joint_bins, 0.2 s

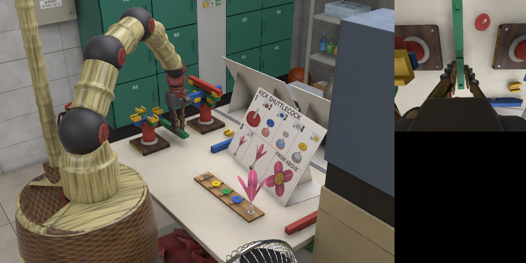R joints -45 46 27 62 0 45 -54, 540 507 62, 0 0 -100, 99 16 0, 19. Torso joints 291. Base. Camera -177 -1082 983, 40 79 -47, 88 -47 -3

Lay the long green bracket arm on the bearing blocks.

128 117 125 133 129 139 129 21 128 128 128 128
